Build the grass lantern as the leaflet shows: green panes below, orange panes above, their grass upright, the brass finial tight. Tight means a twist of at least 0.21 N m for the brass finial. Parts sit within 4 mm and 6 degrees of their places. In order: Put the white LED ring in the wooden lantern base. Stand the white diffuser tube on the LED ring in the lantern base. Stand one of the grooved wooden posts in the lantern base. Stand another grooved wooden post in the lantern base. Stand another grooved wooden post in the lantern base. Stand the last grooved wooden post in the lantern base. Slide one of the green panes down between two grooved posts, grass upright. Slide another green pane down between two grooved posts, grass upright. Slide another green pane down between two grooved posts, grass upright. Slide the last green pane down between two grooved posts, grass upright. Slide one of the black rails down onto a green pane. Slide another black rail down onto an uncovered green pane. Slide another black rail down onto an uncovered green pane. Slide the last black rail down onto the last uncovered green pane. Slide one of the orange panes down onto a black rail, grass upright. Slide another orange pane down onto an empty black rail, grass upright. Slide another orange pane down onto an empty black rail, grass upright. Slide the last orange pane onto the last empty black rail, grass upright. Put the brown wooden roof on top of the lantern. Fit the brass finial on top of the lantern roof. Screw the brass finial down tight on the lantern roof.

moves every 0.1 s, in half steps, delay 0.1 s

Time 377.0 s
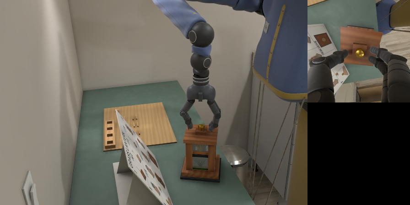C524 R536655538500600500599500484060t500458677i515541678m485540678e495526627

R504452500e508462512
R507434503
R515426511
R523430521
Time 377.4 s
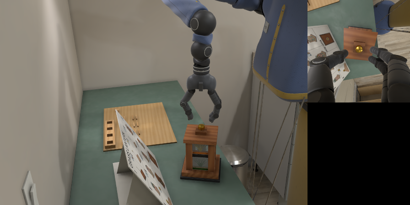C524 R538643540500600500599500484060t500458677i515541678m485540678e497516630

R534434533
R544440544
R549446552e515456546
R553450554
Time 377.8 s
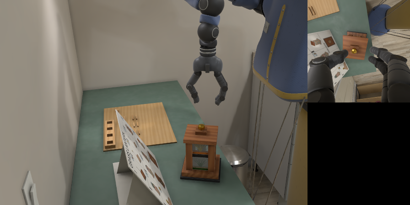C524 R546630549499600499599501484060t500458677i515541678m485540678e500506639

R546458544
R531472529
R516486514
R507494503
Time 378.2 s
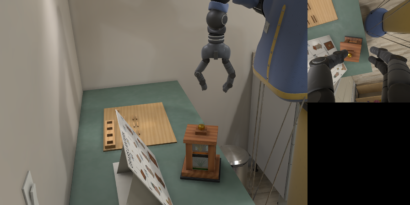C524 R553623557499600500599501484060t500458677i515541678m485540678e503501644

hold
hold
hold
hold
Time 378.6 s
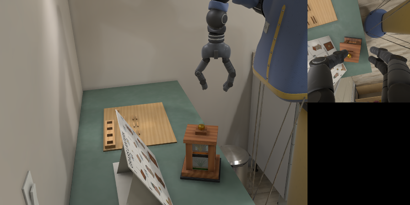C524 R554623557500600500599500484060t500458677i515541678m485540678e503500644

hold
hold
hold
hold
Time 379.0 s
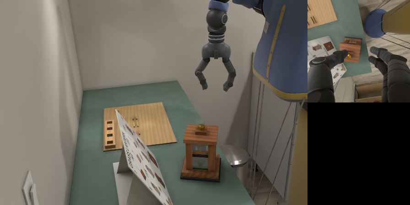C524 R554623557500600500599500484060t500458677i515541678m485540678e503500644

hold
hold
hold
hold
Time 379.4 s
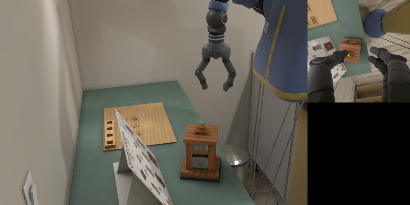C524 R554623557500600500599500484060t500458677i515541678m485540678e503500644

done
